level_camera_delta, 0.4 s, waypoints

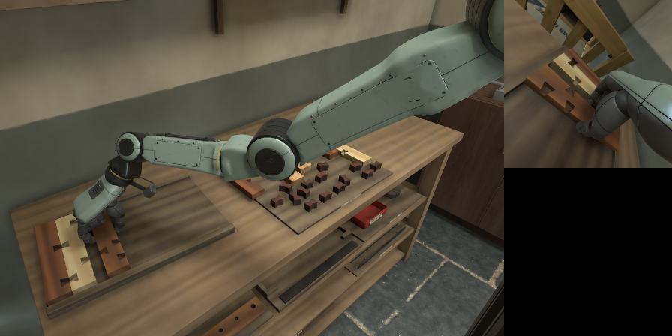R -387 610 601, -11 98 14, -82 -1 -57, 28, tips 20 23 149, 19 86 150, 8 54 76, -13 51 67. Base. Camera 649, 0 56 83, 100 0 0

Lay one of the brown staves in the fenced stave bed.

R501500501500500499502t500499500i500502500m500500500r500499501 B500500500
